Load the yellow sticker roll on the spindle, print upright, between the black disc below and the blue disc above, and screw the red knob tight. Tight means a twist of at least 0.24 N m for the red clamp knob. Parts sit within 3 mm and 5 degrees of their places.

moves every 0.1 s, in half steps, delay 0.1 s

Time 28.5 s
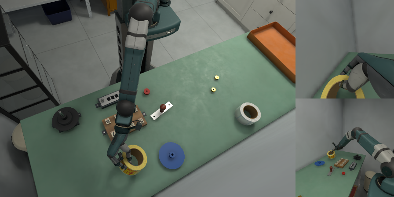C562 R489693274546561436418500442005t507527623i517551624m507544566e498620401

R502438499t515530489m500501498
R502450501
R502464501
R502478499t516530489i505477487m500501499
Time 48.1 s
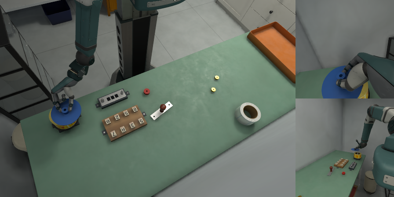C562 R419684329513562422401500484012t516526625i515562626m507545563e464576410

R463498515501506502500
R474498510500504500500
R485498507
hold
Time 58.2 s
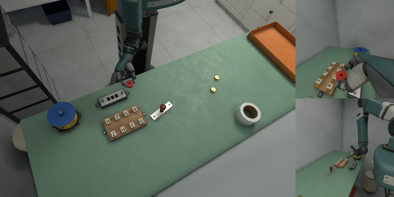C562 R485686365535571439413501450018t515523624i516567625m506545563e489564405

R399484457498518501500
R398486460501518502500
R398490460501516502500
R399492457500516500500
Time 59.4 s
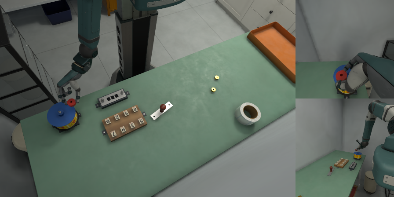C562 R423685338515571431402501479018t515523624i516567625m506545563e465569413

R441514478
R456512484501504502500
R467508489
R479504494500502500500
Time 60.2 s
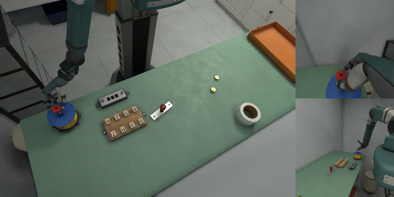C562 R410688332512571430401500484018t517524624i516567625m506545563e460578412

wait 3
R501508502
R501516502
R501518502
R502514501
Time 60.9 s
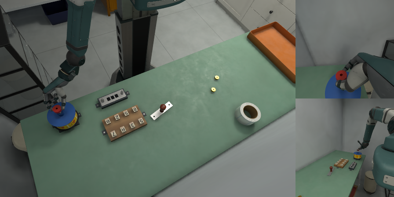C562 R410690332512571430401500484018t517524624i516567625m506545563e459580412

R502512501
R500510500
R500508500
R500508500
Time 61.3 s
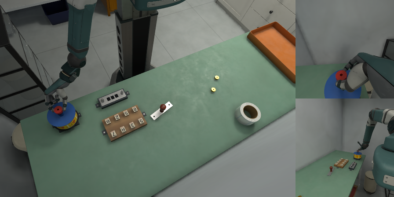C562 R410693332512571430401500484018t517524624i516567625m506545563e459582411

R500510500
R500512500
R500512500
hold
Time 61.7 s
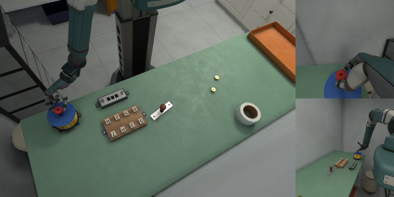C562 R410693332511570430401500484018t518523624i516567625m506545563e459583411

Rt499521494
hold
R500510500
R500502500
R500494500
R500484500
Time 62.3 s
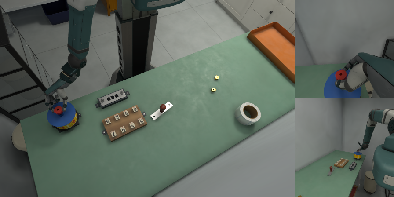C562 R410693332511571430401500484018t518524624i516567625m506545563e459582411

R500476500
R500478500
R500486500
hold
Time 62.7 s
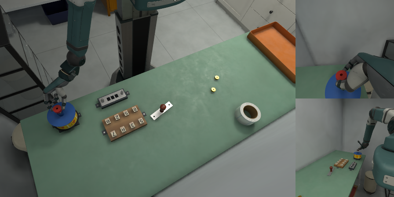C562 R410689332512571430401500484017t517524624i516567625m506545563e460579412

R500498500
hold
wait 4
R500508500
R500516500
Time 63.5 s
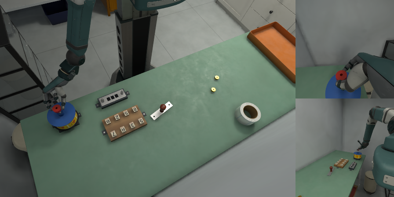C562 R410689332512571430401500484017t517524624i516567625m506545563e460578412

R500516500
R500512500
R501510502
R501510502
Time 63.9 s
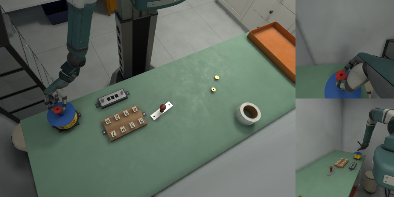C562 R410692332512571430401500484017t516524624i516567625m506545563e459581412

R500510500
R500508500
R500510500
R502510499
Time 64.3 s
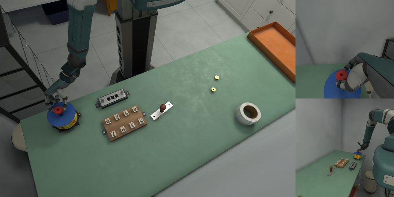C562 R410694333511571430401500484017t516524624i516568625m506545563e459582411

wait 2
Rt500515496i501484495
Rt500505499i500494499
Rt500499500i500501500
Rt500497500i501503500
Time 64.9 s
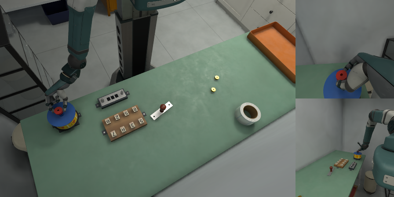C562 R410695332511571430401500484018t516524624i515569626m506545563e459583411

R500500500t500495500i501504500
Rt500484500i501516500m500499505
Rt500480500i500522499m500498507
Ri499516499m500499507
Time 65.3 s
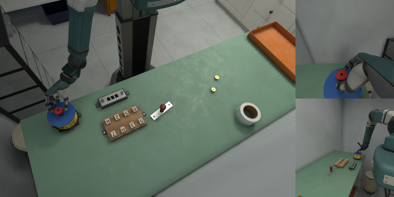C562 R410695332512571430401500484029t516517624i516577626m506544564e459583411

Rm500500506
Ri499501500
Rm500500503
Rt499500500
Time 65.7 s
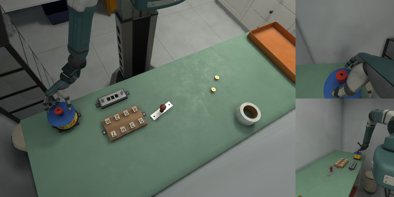C562 R410695332512571430401500484051t516502624i515592625m506543573e459583411

hold
R500500500504498501500
R500498500509496502500
R500496500513492502500
R499496498518490505500
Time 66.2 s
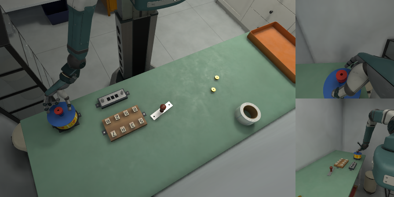C562 R410695332512573433402500482051t515501624i515592625m506543574e459583411

R497494497523484506500
R497494497527482507500
R498494501528478508500
R496496501528476510500
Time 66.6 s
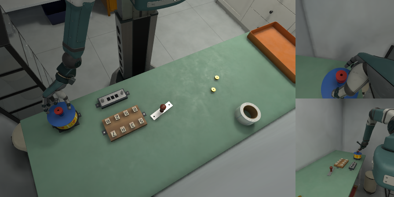C562 R410694333515583446404500472051t515501624i515592625m506543574e459580412

R496496501526476511500
R496498501524476510500
R496498501524474511500
R496500501522474512500
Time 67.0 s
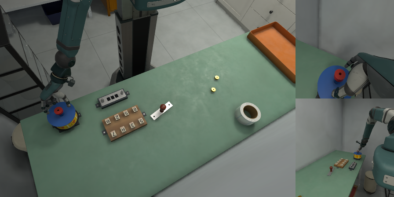C562 R409694334516593466410500456051t515501624i515592625m506543574e460579412

R498500501521472513500
R498500501519472513500
R498498501517472514500
R499500502517474514500
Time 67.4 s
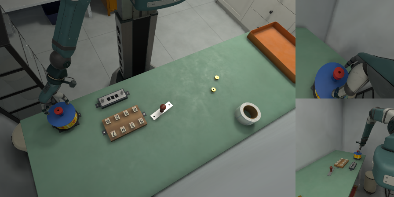C562 R408694335512598484421500439051t515501624i515592625m506543574e460580412

R501500502514476512500
R500500500512478511500
R501500502509482510500
R501500502507486508500
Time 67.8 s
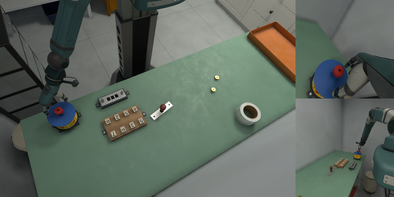C562 R408694335505600496434500425051t515501624i515592625m506543574e460580411

R500500500504490505500
R500500500501494504500
R500500500501498502500
hold
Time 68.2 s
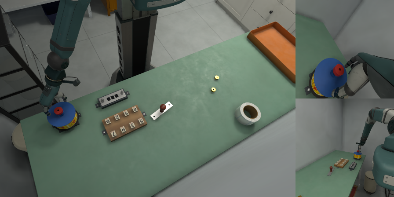C562 R408694336500600500440500420051t515501624i515592625m506543574e460580411

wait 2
Rm500500501
Rt500497501i502504501m499501512
Rt500492500i505509500m499511532
Rt500489499i506511499m499539546
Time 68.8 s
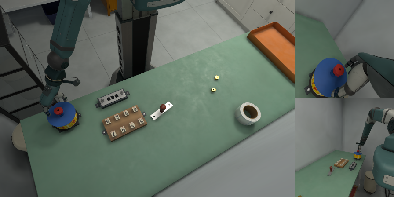C562 R408694336500600500440500420055t515499625i516595626m506543583e460580411

Rt500490498i507509498m501559535
Rm501544516
Rm501525502
Rm501511500
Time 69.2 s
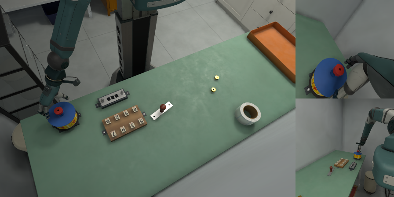C562 R408694336500600500440500420096t515488623i524606624m506598625e460580411

hold
Rm500503500
hold
R503500497t500514502i500487502m500492500
R512500486500498500500t500516502i500483502m500488500
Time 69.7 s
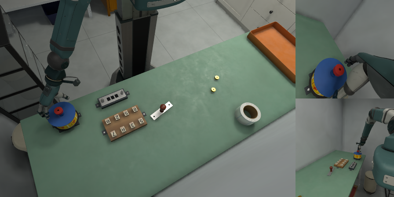C562 R408694336500600500440500420096t515488623i524606624m506606626e460580411

R522500477500494500500t500513501m500489500
R532500476500492500500t500504500i500496500m500490500
R538500482500492500500t500502500i500499500m500495500
R542498494500494500500i500501500m500501500
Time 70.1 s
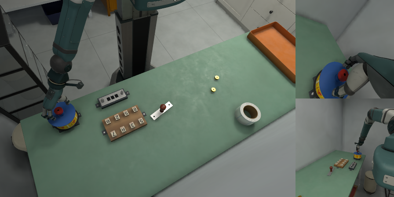C562 R413694331500600500443500418073t515503625i524590626m506591626e462581410

R539498505500496500500t500508500i499497500m500499500
R525500515t500501500i500501500
R508502519t501507500i500497500m500494499
R486500510500504500500t500497500i500500499m500499500
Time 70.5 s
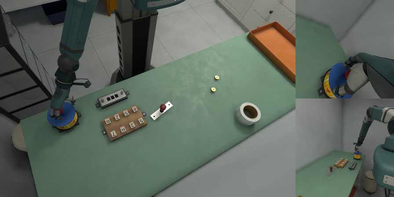C562 R419694333500600500445500416068t515507625i524589626m506590626e465577409

R473500506
R466500512500506500500i500501500
R466500520500508500500
R470500524m499497500
